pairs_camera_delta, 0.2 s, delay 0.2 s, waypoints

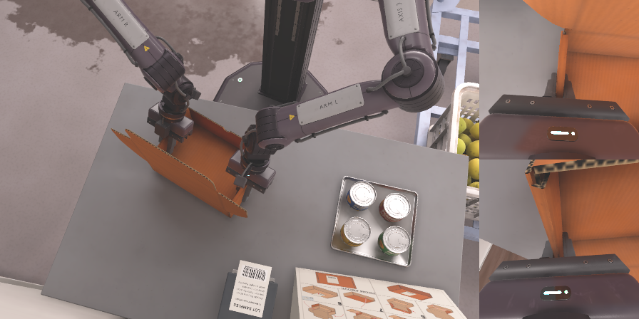R -198 -31 1179, -22 68 70, 84 50 -21, 13. L 7 92 1136, -21 66 72, -84 -50 21, 9. Base. Camera 1119, -2 -36 -93

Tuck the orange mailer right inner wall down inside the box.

R: position x=+0 y=+1 z=+0 rotation rx=-0.1 ry=-0.4 rz=-0.1 grip=-3 | L: position x=-1 y=+3 z=+5 rotation rx=-1.7 ry=-1.0 rz=+0.2 grip=-1 | base forward=+0 left=+0 turn_left=+0.0
